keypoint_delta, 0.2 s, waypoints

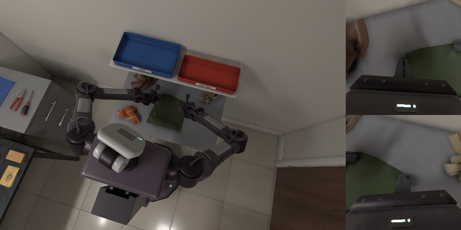R 85 1264 455, -8 82 57, 99 0 14, 0. L -80 1264 514, 38 81 43, 75 0 -66, 3. Base. Camera 2041, 0 96 28, 100 0 0

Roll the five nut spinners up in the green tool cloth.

R497502499495502497503502499 L504503496502501495496502501 B500500500
